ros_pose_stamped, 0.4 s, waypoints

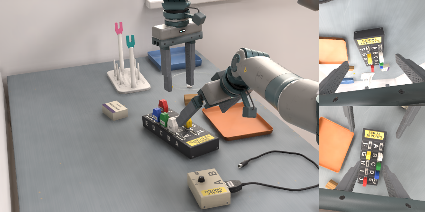R 590 -163 972, 0 0 -100, 94 33 0, 60. L 553 -68 918, 24 -66 -71, 94 34 0, 128. Camera 902 1136 1505, -18 -90 -41, -98 21 -5
right_pose: {position: {x: 0.5897, y: -0.1635, z: 0.9724}, orientation: {x: -0.579, y: -0.815, z: 0.000, w: 0.001}}
right_gripper: {position: 0.0597}
left_pose: {position: {x: 0.5527, y: -0.0676, z: 0.9179}, orientation: {x: 0.531, y: 0.757, z: -0.220, w: 0.311}}
left_gripper: {position: 0.1277}

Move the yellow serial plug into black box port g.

right_pose: {position: {x: 0.5958, y: -0.1640, z: 0.9885}, orientation: {x: -0.579, y: -0.815, z: 0.002, w: 0.000}}
left_pose: {position: {x: 0.5427, y: -0.0420, z: 0.9493}, orientation: {x: 0.533, y: 0.754, z: -0.222, w: 0.313}}
